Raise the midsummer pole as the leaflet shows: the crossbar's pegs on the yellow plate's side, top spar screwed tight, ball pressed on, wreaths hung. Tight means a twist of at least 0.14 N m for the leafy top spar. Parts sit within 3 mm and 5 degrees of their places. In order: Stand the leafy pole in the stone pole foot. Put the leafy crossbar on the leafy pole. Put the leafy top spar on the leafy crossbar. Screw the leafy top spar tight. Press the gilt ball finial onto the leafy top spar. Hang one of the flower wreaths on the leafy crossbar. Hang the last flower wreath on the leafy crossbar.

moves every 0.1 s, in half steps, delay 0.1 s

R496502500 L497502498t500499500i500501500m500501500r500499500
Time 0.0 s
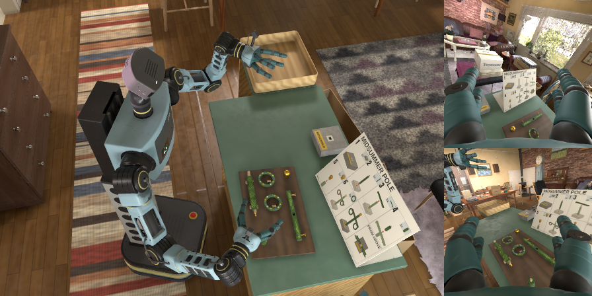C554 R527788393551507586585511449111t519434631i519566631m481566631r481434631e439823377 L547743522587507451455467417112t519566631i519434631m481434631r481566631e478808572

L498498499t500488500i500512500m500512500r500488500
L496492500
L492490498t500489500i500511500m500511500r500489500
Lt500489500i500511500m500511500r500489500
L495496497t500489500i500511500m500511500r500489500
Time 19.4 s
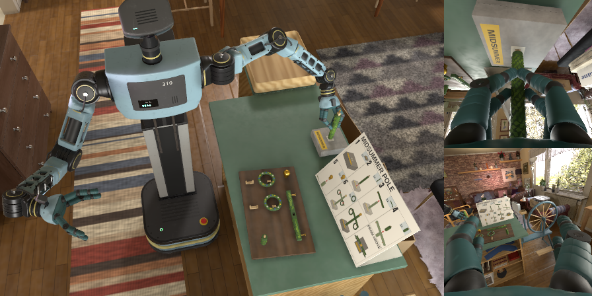C554 R398756379599507486486511402111t519434631i519566631m481566631r481434631e348789453 L619833523519576438596499528000t519506630i519493631m481483631r481517631e541744558

L488504500
hold
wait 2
L487500499
hold
Lt500502500i500500499m500504498r500496498
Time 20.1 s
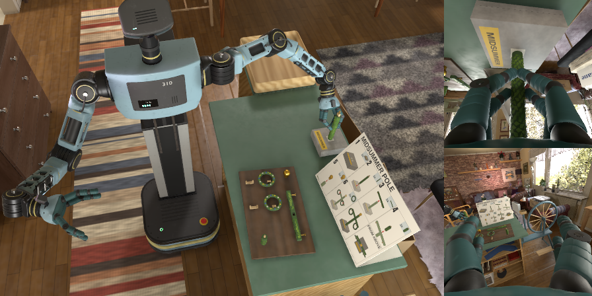C554 R398756379599507486486511402111t519434631i519566631m481566631r481434631e348789453 L619834523519576438596499528000t519506630i519493631m481483631r481517631e542745558

Lt500510501i500492500m500499499r500501499
Lt500517501i500485501m500494500r500506500
Lt500516501i500484501m500494500r500507500
Lt500510500i500489500m500494500
Li500495500m500497500r500503500
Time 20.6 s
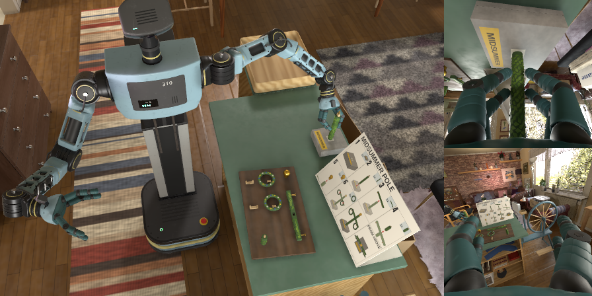C554 R398756379599507486486511402111t519434631i519566631m481566631r481434631e348789453 L619834523519576438596499528023t519520631i519481631m481479631r481521631e542745558

Lt500501500
Lt500502500i500497500m500498500r500502500
L483484513
L480462532499500502500
L475430552498494508500
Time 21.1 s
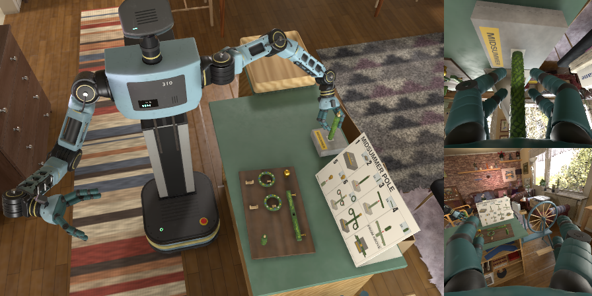C554 R398756379599507486486511402111t519434631i519566631m481566631r481434631e348789453 L618834524519576438596499528034t519525631i519475631m481475631r481525631e541745558

L472402562493488517500
L474378554485478531500
L481362533478470547500
L486364497474462561500
L488376461475458573500
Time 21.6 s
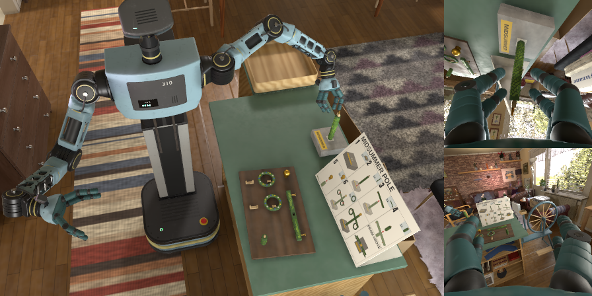C554 R397756379599507486486510402111t519434631i519566631m481566631r481434631e348789453 L615813534515575436592514538036t519526631i519474631m481474631r481526631e537732563

L481398427481456579500
L476420401489456581500
L464444381498454581500
L456466367506454579500
L447488358514452577500
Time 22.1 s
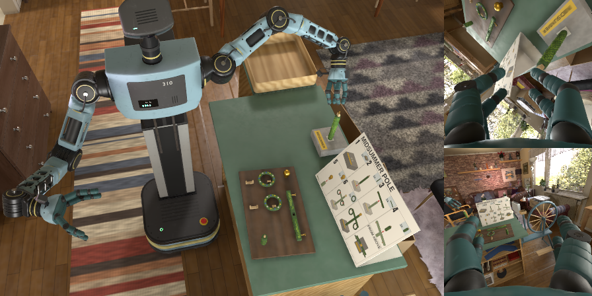C554 R398756379599507486485511402111t519434631i519566631m481566631r481434631e348789453 L613791520497572430555560558036t519526631i519474631m481474631r481526631e540718556

L443508353519450573500
L439524353523448566500e543496432
L434538357526446560500e543504432
L431548362525444553500
L429558366525442549500
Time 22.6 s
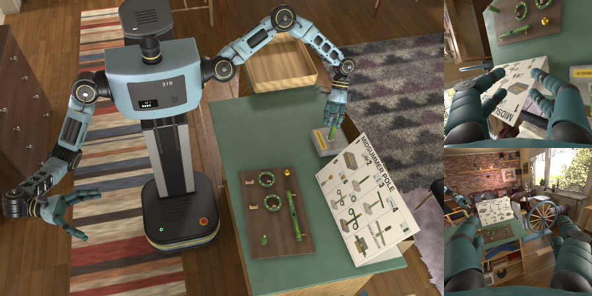C554 R398756379599507486485511402111t519434631i519566631m481566631r481434631e348790453 L602793489483576437497563577036t519526631i519474631m481474631r481526631e545709545

L427566369523440545500
L427574373520436541500
L426580380517432539500
L425586384513428537500
L426592391507426536500
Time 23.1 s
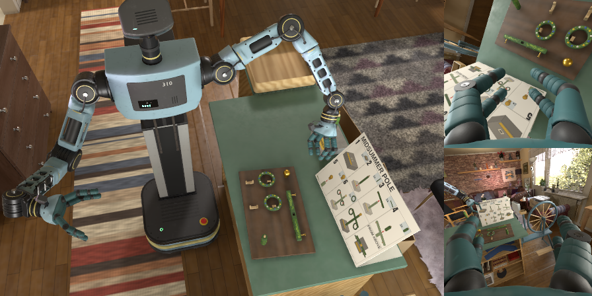C554 R398756379599507486485511402111t519434631i519566631m481566631r481434631e348790453 L589807462484581443446541573036t519526631i519474631m481474631r481526631e551709531

L427598394503422536500
L429600402496420535500
L431600410491420536500e531614458
L439592429486424533500
L447582447485432531500
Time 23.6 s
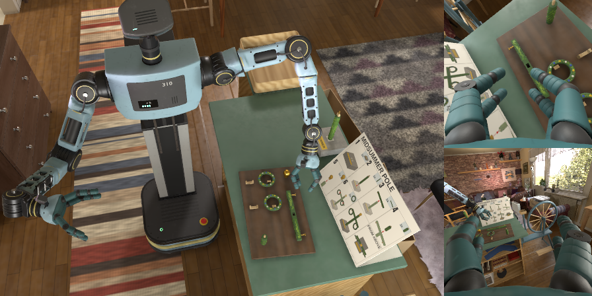C554 R398756379599507486485511402111t519434631i519566631m481566631r481434631e348790453 L574827439494579439408519533036t519526631i519474631m481474631r481526631e558723519

L464564466487442527500
Re510504499 L474550481487454523500e490616538
L484534491490468517500e487590534
hold
L493506508
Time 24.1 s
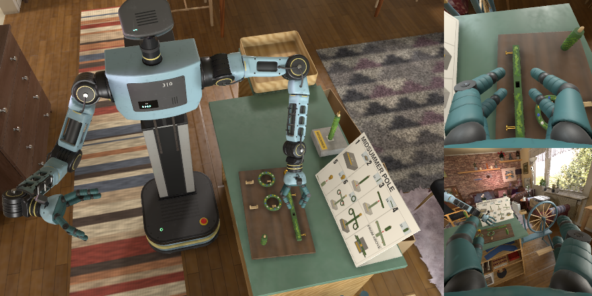C554 R398755379599507486486511402111t519434631i519566631m481566631r481434631e348790453 L567840430505573432400501494036t519526631i519474631m481474631r481526631e558746522

hold
hold
hold
L492516502
L492534493
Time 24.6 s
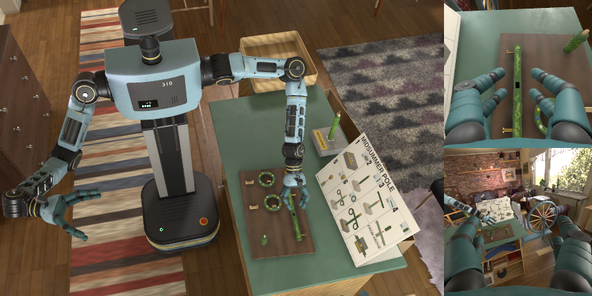C554 R398756379599507486486511402111t519434631i519566631m481566631r481434631e349790453 L568841430506572431400499491036t519526631i519474631m481474631r481526631e558750524

L490550485
L488552484
L485548487
L484538491
L483524497
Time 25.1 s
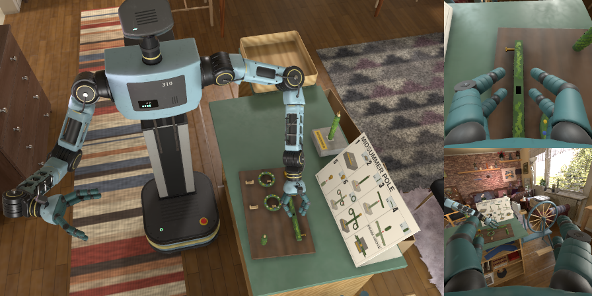C554 R398756379599507486486511402111t519434631i519566631m481566631r481434631e349790453 L568851426506572431400499491036t519526631i519474631m481474631r481526631e556759521

L485510503
hold
Lt500495500i500505500m500504500r500495500
hold
Lt500495500i500505500r500495500
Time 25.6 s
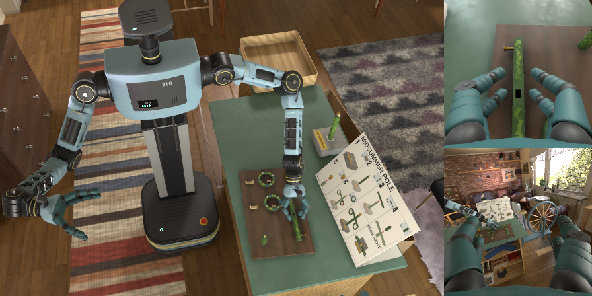C554 R397756379599507486486511402111t519434631i519566631m481566631r481434631e349790453 L568853424506572431400499491034t519525631i519474631m481475631r481525631e555762519

Lt500495500i500505500m500504500r500495500
Lt500495500i500505500m500504500r500495500
Lt500495500i500505500m500504500r500495500
Lt500495500i500505500m500504500r500495500
Lt500495500i500505500m500504500r500495500
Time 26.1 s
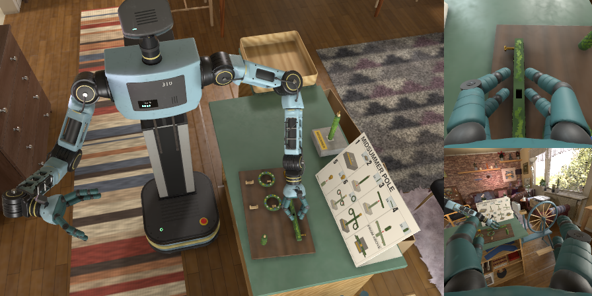C554 R398756379599507486486511402111t519434631i519566631m481566631r481434631e349790453 L569853424506572431400499491018t519517631i519482631m481478631r481518631e555762519

Lt500495500i500505500m500504500r500495500
Lt500495500i500505500m500499500r500494500
Lt500495500i500505500r500494500
Lt500495500i500505500r500494499
Lt500495500i500505500r500493499
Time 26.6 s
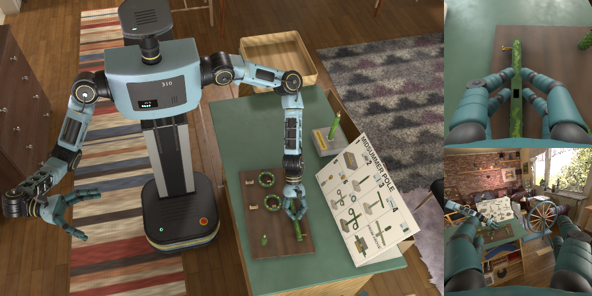C554 R397756379599507486486511402111t519434631i519566631m481566631r481434631e349790453 L568853424506572431400499491004t519509631i519489631m481480631r481514632e555762519

Li500505500r500493499
Lt500499499i500502499m500502499r500497498
Lt500495497i500509495m500510497r500490495
Lt500497498i500504497m500506498r500495497
Lm500505499
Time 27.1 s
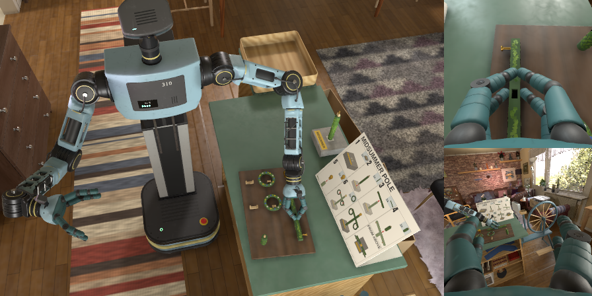C554 R398756379599507486486511402111t519434631i519566631m481566631r481434631e349790453 L568853424506572431400499491000t519506631i519493631m481479631r481510631e555762519

Lt500498499
hold
hold
L481480512497506501500i500504499
L477460519496516500500
L476442542490530501500
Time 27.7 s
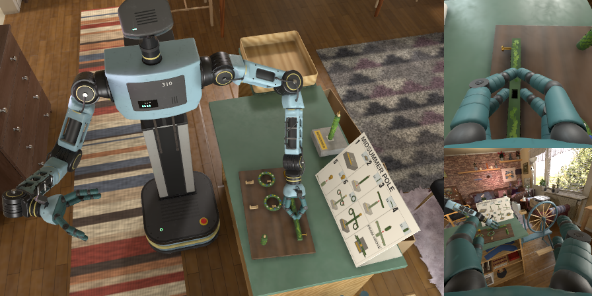C554 R398756379599507486486511402111t519434631i519566631m481566631r481434631e349790453 L568852424505572431400499492000t519505630i519492630m481479631r481510631e555761519

L475436569484544500500
L473436600480558498500
L472436622481574496500
L478436628485584494500
L486438626489590491500
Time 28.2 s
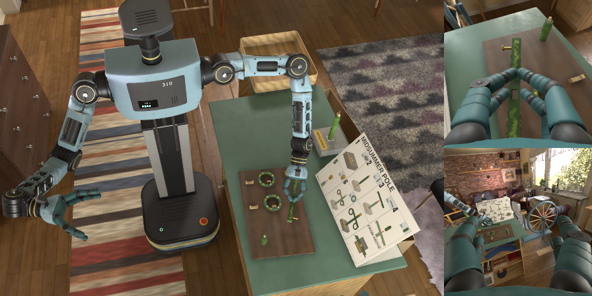C554 R398756379599507486486511402111t519434631i519566631m481566631r481434631e348790453 L565839439479564426404503529000t519506630i519493631m481479631r481510631e559742522

L496442620494592490500
L506444616497594489500
L513446611501594487500
L519444608502594488500
L527444603505594487500
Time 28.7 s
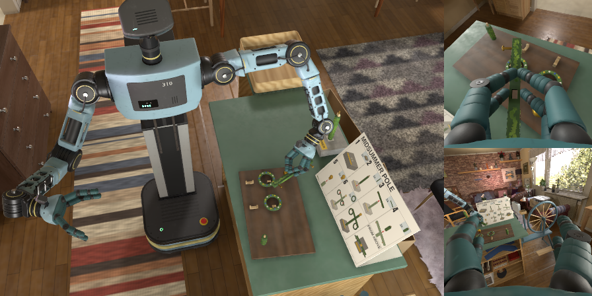C554 R398756379599507486486511402111t519434631i519566631m481566631r481434631e349790453 L565827464443565450443512581000t519506630i519493631m481479631r481510631e558731526

L531444600506594485500t500498499i500503498
L537444597508594486500
L542442593508592486500
L549442592511592488500i500503499
L556440592511592488500
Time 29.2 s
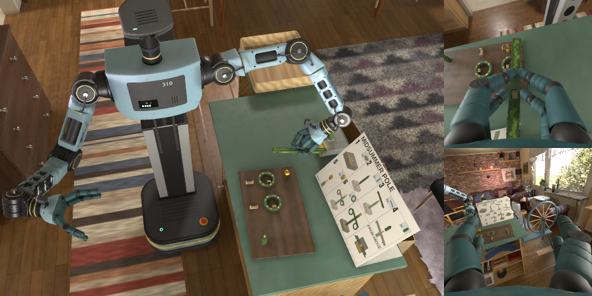C554 R398756379599507486486511402111t519434631i519566631m481566631r481434631e349790453 L573815485431573496506512599000t519506630i519492630m481479631r481510631e558728525

L563440591513592489500
L571438589513592489500
L580436589514592492500e508540486
L590434588513592494500e505540491
L600436584514586496500e504542484
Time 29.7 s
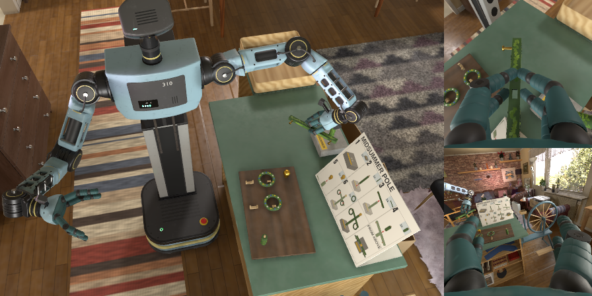C554 R398756379599507486486511402111t519434631i519566631m481566631r481434631e348790453 L589803504449575542566503575000t519506630i519492630m481479631r481510631e558728524

L604442580514580496500e507540479
L603452570510570499500i500504499
L594464560507558499500
L575484547504546500500
L553506537504538500500
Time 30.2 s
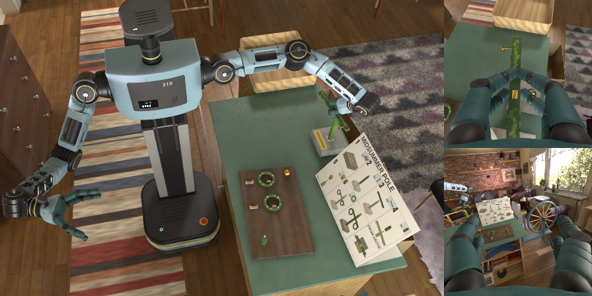C554 R398756379599507486486511402111t519434631i519566631m481566631r481434631e348790453 L613793519477573565594500534000t519506630i519493631m481479631r481510631e559731523

L527516525503528499500
Li500503499
Li500503498
L486500508499504497500
L484498507
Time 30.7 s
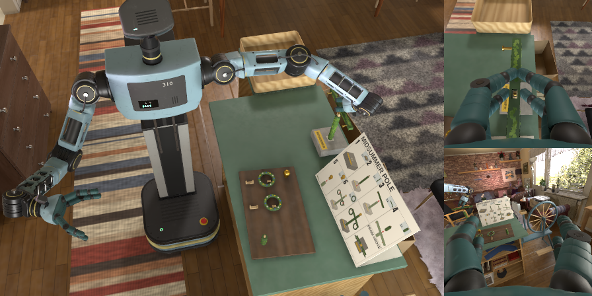C554 R398756379599507486486511402111t519434631i519566631m481566631r481434631e348790453 L621795522486571569598500520000t519506630i519493631m481479631r481510631e559736521

hold
Li500503499
L484502507497498498500
L484506507495496497500
L484514507
L483522509
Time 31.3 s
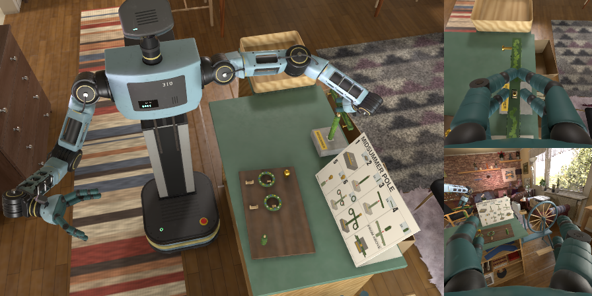C554 R398756379599507486486511402111t519434631i519566631m481566631r481434631e348790453 L621796522485572568598500521000t519506630i519492630m481479631r481510631e559736521

L482532508i500504499
L482536508499500497500
L483534506
L483530506
L483518506
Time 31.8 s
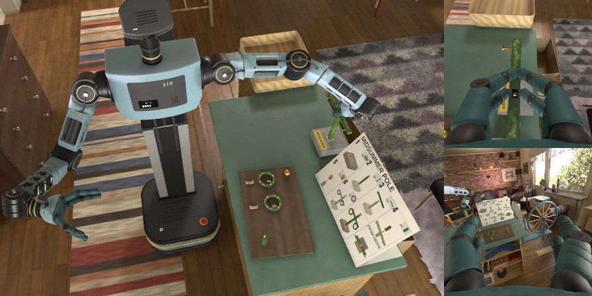C554 R398756379599507486486511402111t519434631i519566631m481566631r481434631e348790453 L621803522485572567598500522000t519506630i519493631m481479631r481510631e559740520

L482508508
hold
Li500503499
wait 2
Li500503498
hold
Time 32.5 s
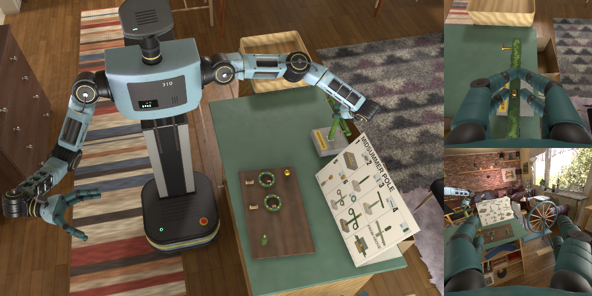C554 R398756379599507486486511402111t519434631i519566631m481566631r481434631e348790453 L621805522485572567598500522000t519506630i519493630m481479631r481510630e559741519

L482498508
hold
L482498508
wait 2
Li500503499
Lt500501500i500500499m500503499r500499499
Lt500510501i500491501m500499500r500507501
Lt500518501i500484501m500496500r500514501
Lt500517500i500484501m500495500r500514500
Lt500511500r500510500
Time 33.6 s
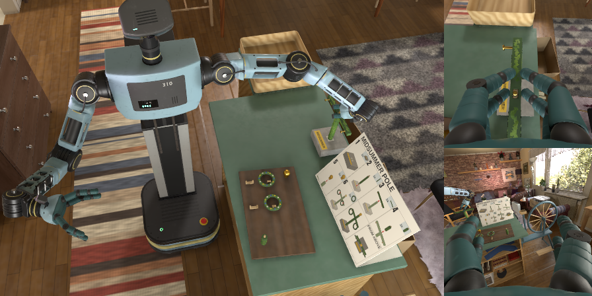C554 R398756379599507486486511402111t519434631i519566631m481566631r481434631e348790453 L620805522485572567598500522012t519514631i519486631m481479631r481515631e559741519

Lm500498500
hold
L483494506t500503500i500496500m500497500r500504500
L485480494t500503500r500503500
L487460474
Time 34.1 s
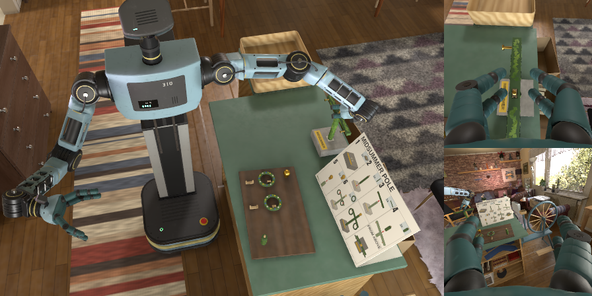C554 R398756379599507486486511402111t519434631i519566631m481566631r481434631e348790453 L620805522485572567598500522034t519525631i519475631m481475631r481525631e559741519

L478448446489500491500
L458448421476502482500
L431464403465502480500
L408484395459498484500
L396506391458492492500
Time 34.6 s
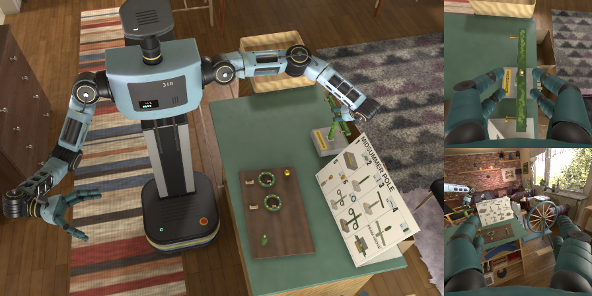C554 R398756379599507486486511402111t519434631i519566631m481566631r481434631e348790453 L617797509492579560598494521040t519528631i519472631m481472631r481528631e559733522

L397520386461488501500
L401530382466486508500
L405536380470484513500
L408540379475482516500
L408540379478480518500
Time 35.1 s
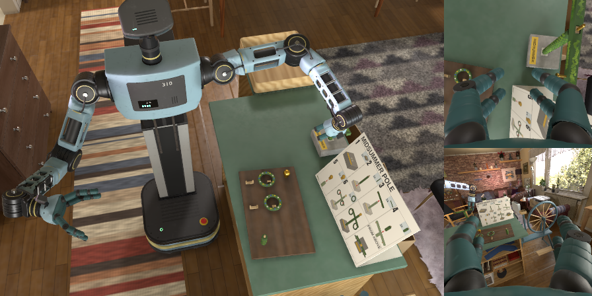C554 R398756379599507486486511402111t519434631i519566631m481566631r481434631e349790453 L598801484489592538596499528040t519528631i519472631m481472631r481528631e558728524

L411542378481480517500
L411544378484480516500e501604429
L413546377487480515500e492596424
L414544376489480512500e486588416
L413544373489482507500
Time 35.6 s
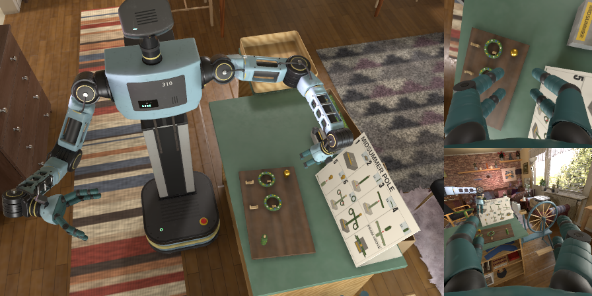C554 R398756379599507486486511402111t519434631i519566631m481566631r481434631e348790453 L580810459474594524590514541040t519528631i519472631m481472631r481528631e559745514

L413544375491482504500
L412544376491482500500
L412544376491484495500
L412542376491486488500
L412542376489488482500
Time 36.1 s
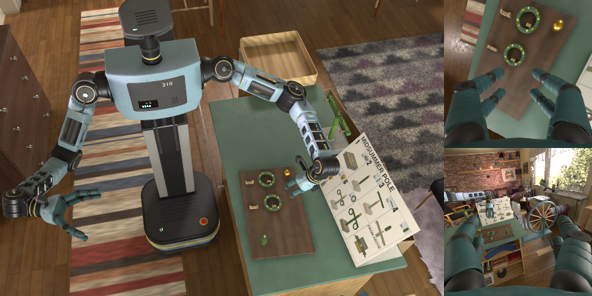C554 R398756379599507486485511402111t519434631i519566631m481566631r481434631e348790453 L563819432469594515584519551040t519528631i519472631m481472631r481528631e554760496

L411542378488490477500
L413542382488492473500
L419540392487494470500
L427540406487496470500
L438540426486498472500
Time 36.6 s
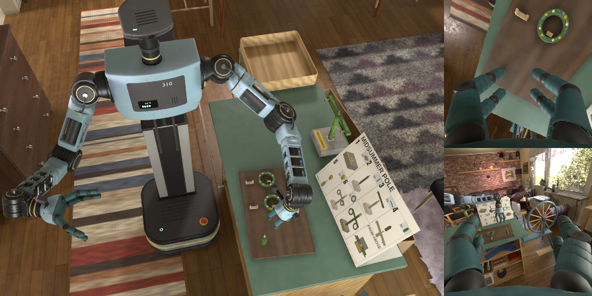C554 R398756379599507486485511402111t519434631i519566631m481566631r481434631e348790453 L546828406484598508582509556040t519528631i519472631m481472631r481528631e543766477

L452540447487498474500
L468530468489500482500
L483518486494500490500
hold
hold
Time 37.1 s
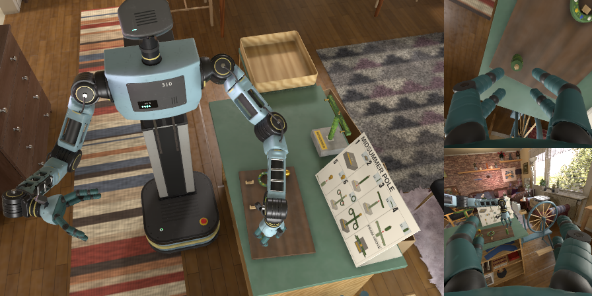C554 R398756379599507486486511402111t519434631i519566631m481566631r481434631e348790453 L538835395499600501583500556040t519528631i519472631m481472631r481528631e535769470

L496500502
hold
hold
hold
L498500503
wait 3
L496518500
L496534500
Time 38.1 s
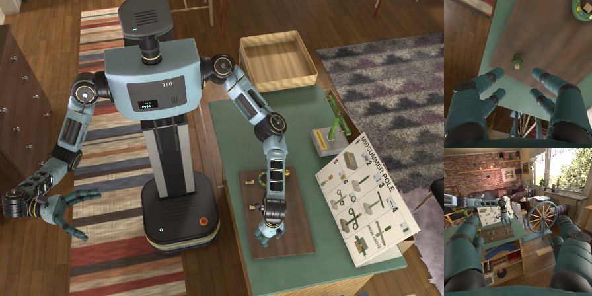C554 R398756379599507486486511402111t519434631i519566631m481566631r481434631e349790453 L538836394500600500583500556040t519528631i519472631m481472631r481528631e535769470

L496548500
L495550502
L496546502
L495536504
L495522504
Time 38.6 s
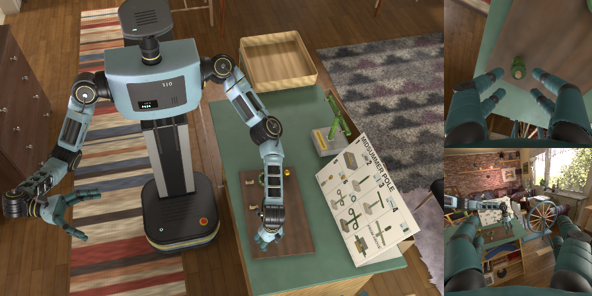C554 R398756379599507486486511402111t519434631i519566631m481566631r481434631e348790453 L538845394499600501583500556040t519528631i519472631m481472631r481528631e531771468

hold
hold
Lt500495500i500505500m500505500r500495500
hold
Lt500495500i500505500r500495500
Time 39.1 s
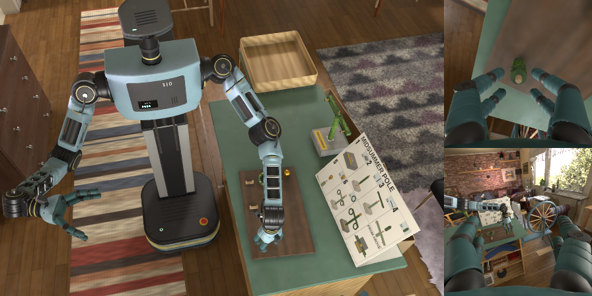C554 R398756379599507486486511402111t519434631i519566631m481566631r481434631e348790453 L538847394500600500583500556036t519526631i519474631m481474631r481526631e530772467

Lt500495500i500505500m500504500r500495500
Lt500495500i500505500m500504500r500495500
Lt500495500i500505500m500504500r500495500
Lt500495500i500505500m500504500r500495500
Lt500495500i500505500m500504500r500495500
